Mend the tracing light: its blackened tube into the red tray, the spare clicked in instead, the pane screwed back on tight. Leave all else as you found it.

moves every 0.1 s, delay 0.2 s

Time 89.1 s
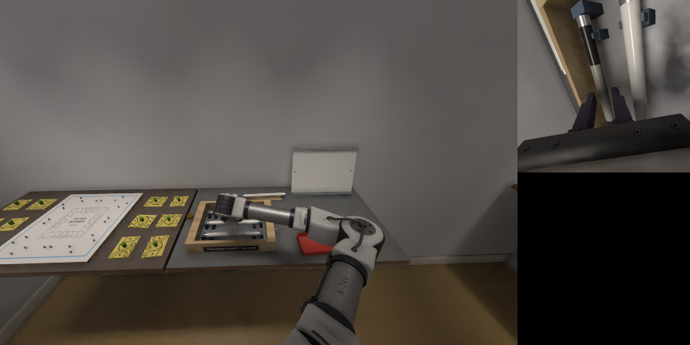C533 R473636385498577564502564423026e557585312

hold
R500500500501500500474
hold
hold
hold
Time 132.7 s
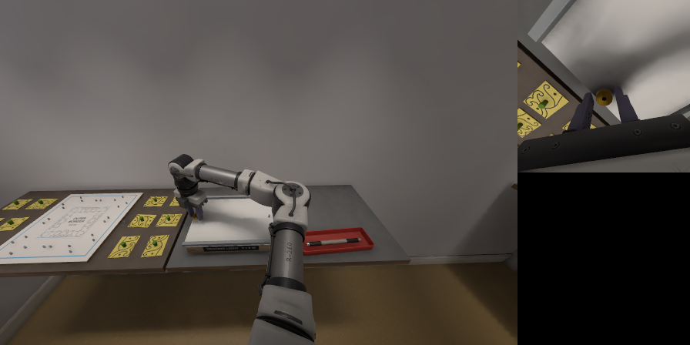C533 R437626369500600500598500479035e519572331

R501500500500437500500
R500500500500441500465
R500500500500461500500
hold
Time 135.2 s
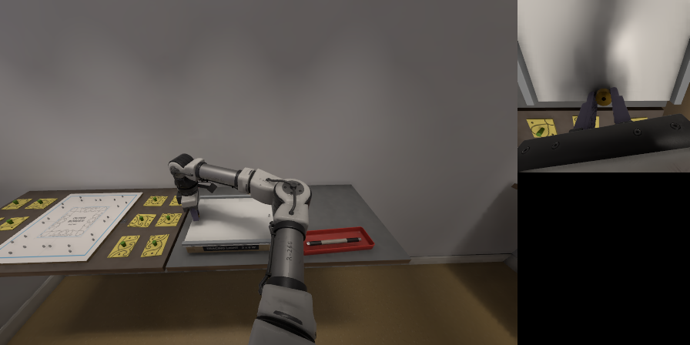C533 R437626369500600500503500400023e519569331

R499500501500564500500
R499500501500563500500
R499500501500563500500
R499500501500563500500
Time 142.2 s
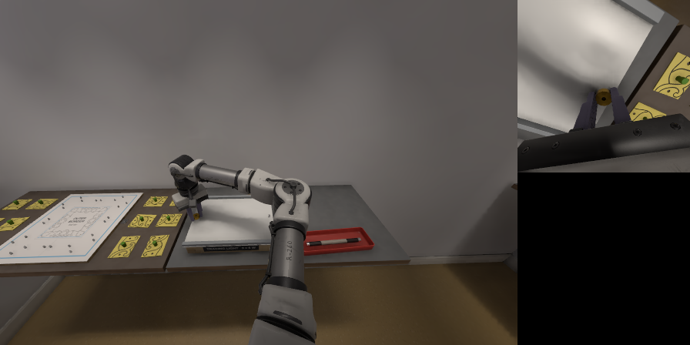C533 R437627369500600500411500455023e519569331

R500500501500563500500
R500500501500564500500
R500500501499564500500
R500500501499563500500
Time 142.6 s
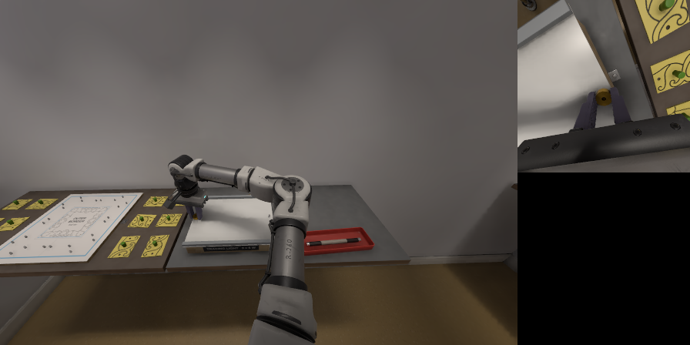C533 R437627369500600500409500542023e519566331

R500500501500563500500e499498500
R500500501500560500512
R500500501500539500500
hold
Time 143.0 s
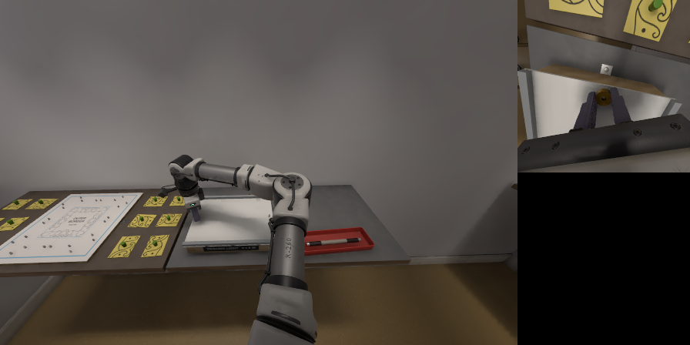C533 R437627369500600500474500597023e519565331

R500500500500502500500
R500500500500496500500
R500500500500475500500
R500500500500452500500
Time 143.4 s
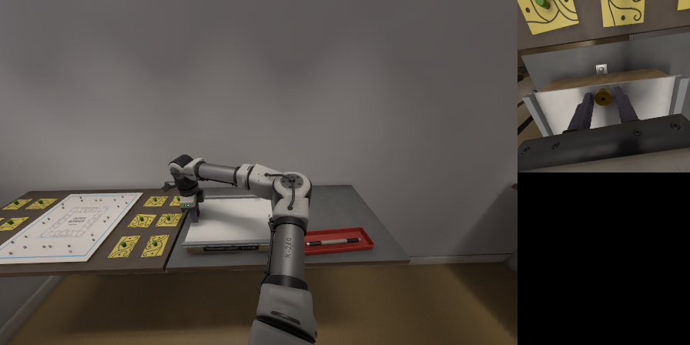C533 R437627369500600500483500598035e519564330

R500500500500440500500
R500500500500437500500
R500500500500437500500
R500500500500437500500
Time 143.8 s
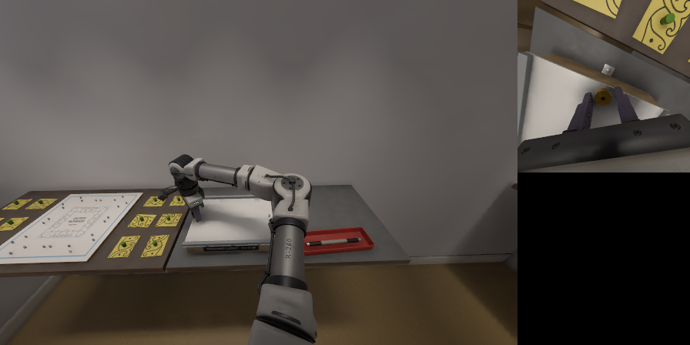C533 R437627369500600500421500562035e519566331

R500500500501437500500
R500501500501436500500
R500501500500436500500
R500500500500437500500
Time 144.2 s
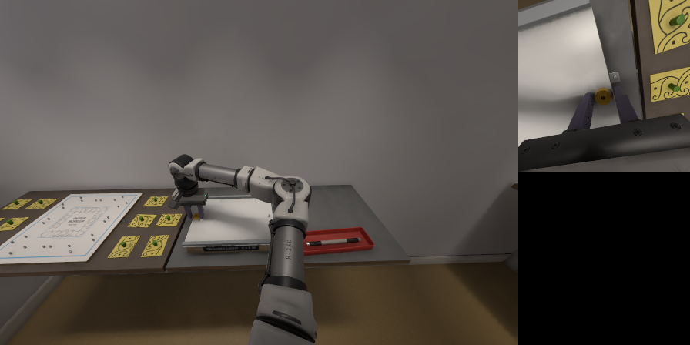C533 R437627369500600501403500477035e519568331

R500500500500437500500
R500500500500437500500
R500500500500436500500
R500500500500436500500
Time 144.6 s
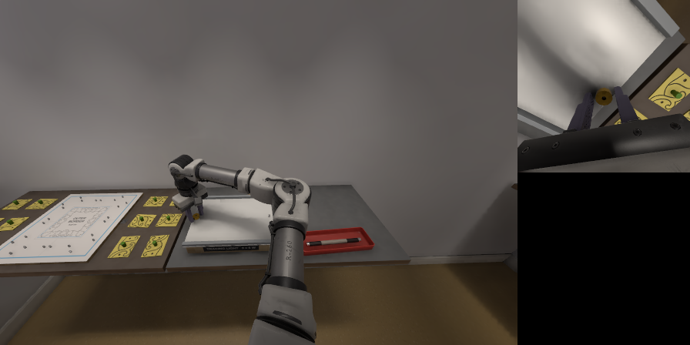C533 R437627369500600500457500410035e519570331

R500500500500437500500
R500500500500437500500e501506500
R500500500500437500500
R501500500500437500500
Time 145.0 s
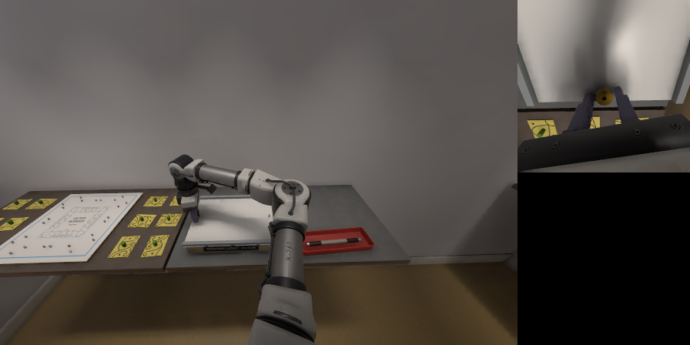C533 R437627369500600500544500410035e519571331

R500499500500437500500
R500500500500436500500
R500500500500436500500
R500500500500437500500
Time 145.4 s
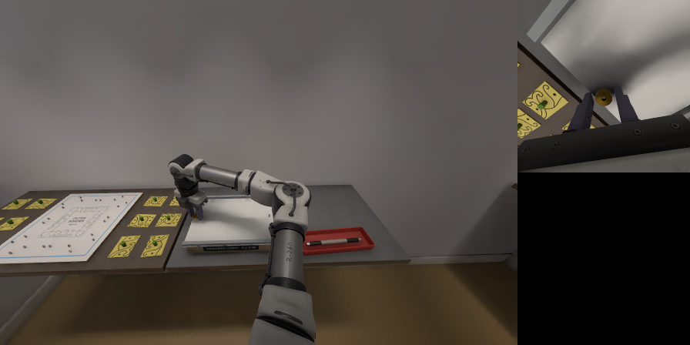C533 R437626369500600500600500490035e519572331

R500500500500437500500
R500501500500441500465
R500501500500462500500
R500500500500484500500
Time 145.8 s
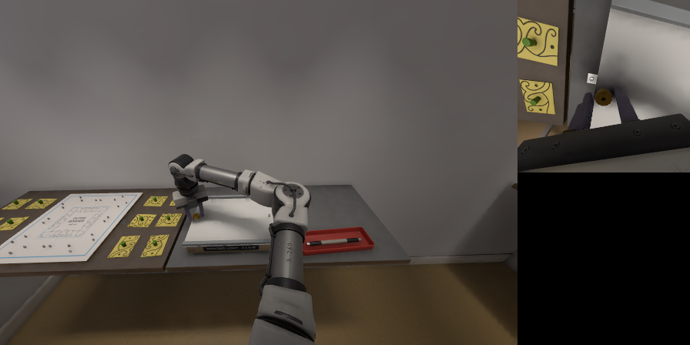C533 R437626369500600500579500562035e519573331

hold
hold
hold
hold
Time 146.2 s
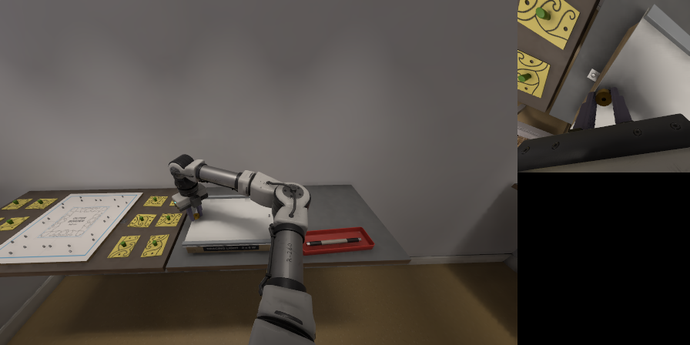C533 R437626369500600500569500572024e519573331

hold
R500499500500525500500
R500499500500550500500e500500500
R500499500500563500500
R500499500500563500500
R500499500499563500500
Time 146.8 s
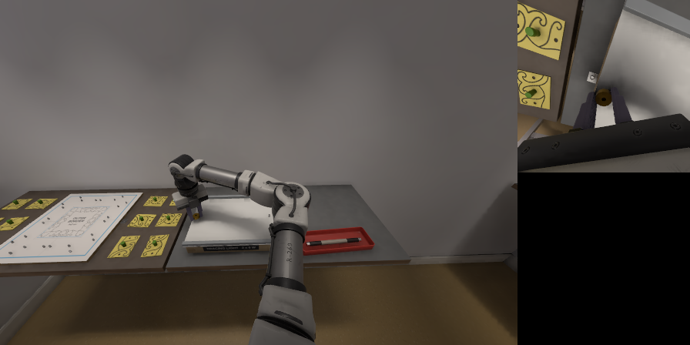C533 R437626369500600500594500535024e519573331

R500499500499563500500
R500499500500564500500e500499500
R500499500500564500500
R500500500500563500500
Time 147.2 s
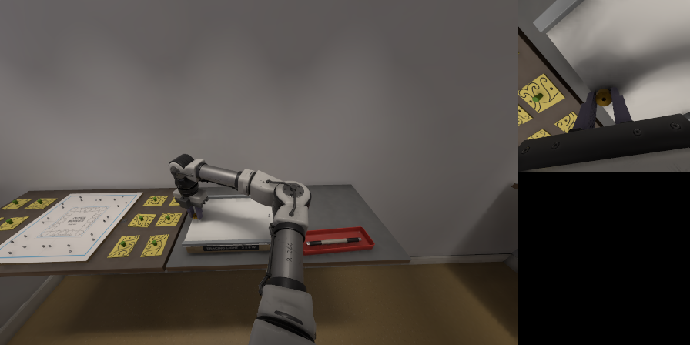C533 R437626369500600500580500439024e519571331

R499500500500563500500
R499499501499564500500
R499499501499564500500
R499499501500563500500e500499500
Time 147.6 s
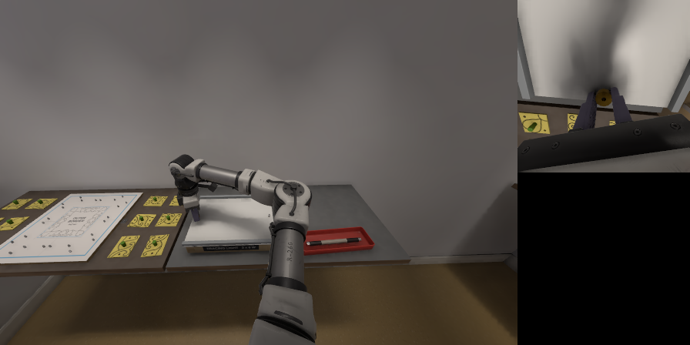C533 R437626369500600500513500401024e519570331

R499499501500563500500
R499499501500563500500
R499499501500564500500
R499499501500564500500
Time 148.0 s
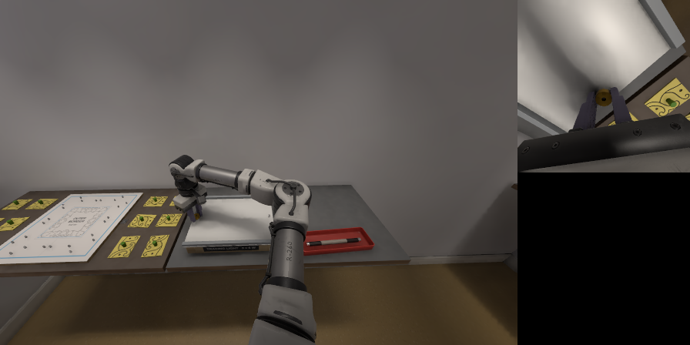C533 R437627369500600500431500428024e519570331

R499499502500564500500
R500499502500563500500
R500499502500563500500
R500499502500563499500
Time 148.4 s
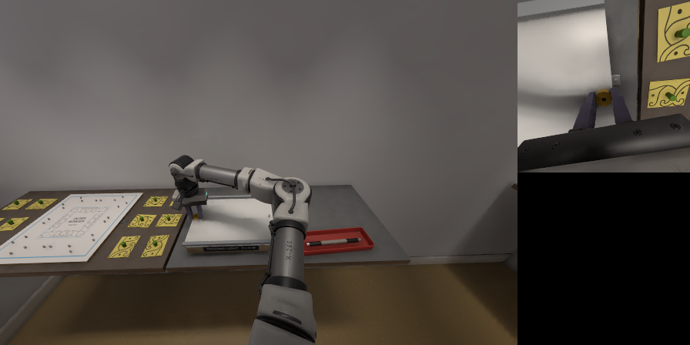C533 R437627369500600500400500509024e519568331

R500499501500564499500e500496499
R500500501500564499500
R500500501500559500511
R500500501500538500500
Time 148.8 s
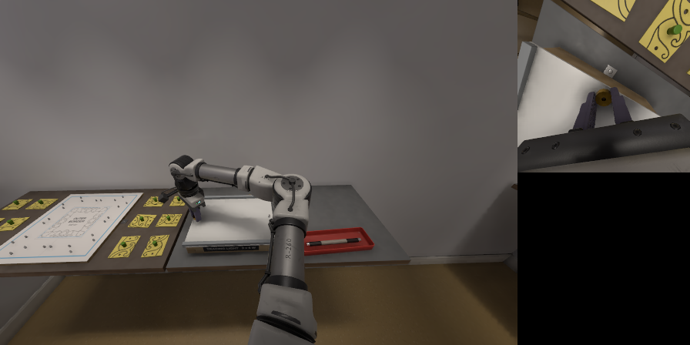C533 R437627369500600500445500584024e519566331

R500499501500516500500
hold
hold
hold
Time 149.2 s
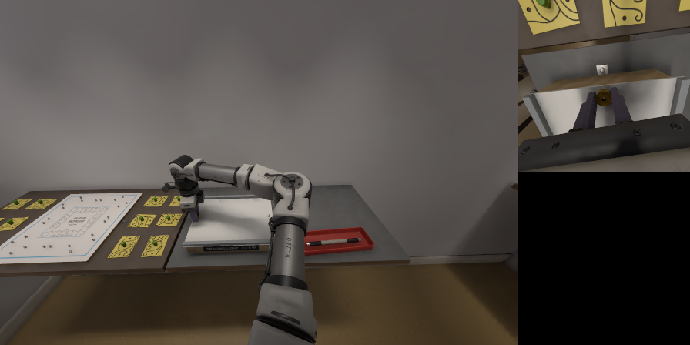C533 R437627369499600500488500599033e519564330

R500501500500496500500
R500501500500475500500
R500500500500453500500
R500500500500440500500
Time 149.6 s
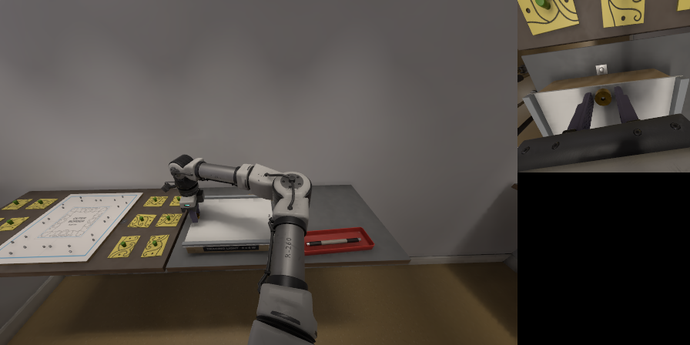C533 R437627369500600500483500599035e519565331

R500500500500438500500
R501500500500437500500
R501500500501437500500
R500500500501437500500
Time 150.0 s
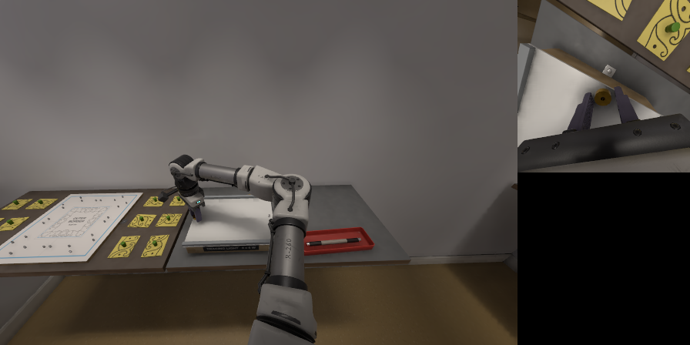C533 R437627369500600500416500554035e519567331

R500500500500438500500
R500500500500438500500
R500500500500438500500
R500500500500437500500
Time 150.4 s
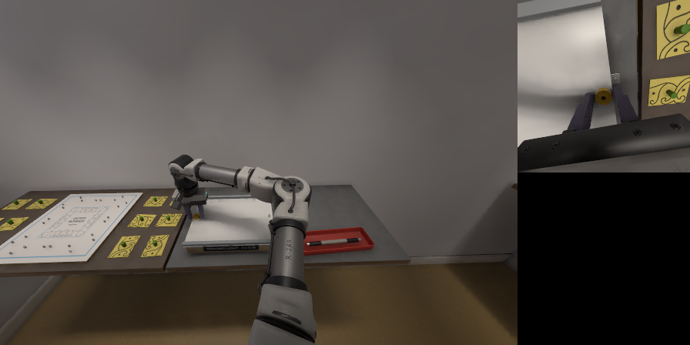C533 R437627369500600500405500468035e519568331

R500500500500437500500
R500500500500437501500e500508501
R500500500500438501500
R500501500500438500500
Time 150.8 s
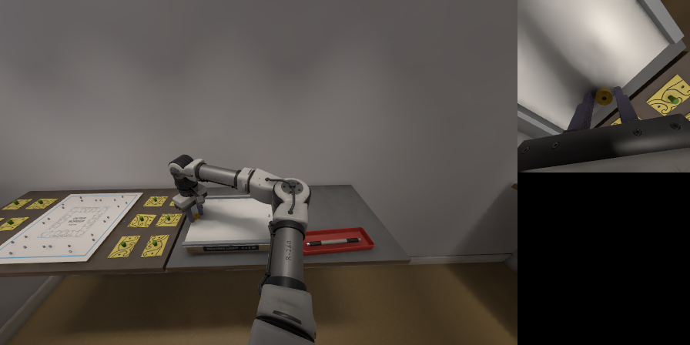C533 R437627369500600500465500406035e519570331

R500500500501438500500
R500500500500437500500
R500500500500437500500
R500500500500437500500
